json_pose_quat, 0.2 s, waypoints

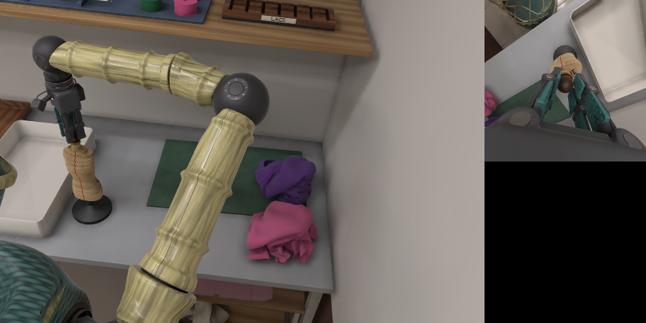R 614 122 326, 1 0 -100, 67 75 0, 24. Base. Camera -204 -415 1058, 74 6 -67, 15 -99 8
{"arm": {"position": [0.614, 0.122, 0.326], "rotation": [0.003, 0.356, 0.934, 0.001], "gripper": 0.024}, "base": [0.000, 0.000, 0.000]}

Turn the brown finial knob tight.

{"arm": {"position": [0.614, 0.124, 0.324], "rotation": [0.000, 0.721, 0.693, 0.002], "gripper": 0.018}, "base": [0.001, 0.000, 0.000]}
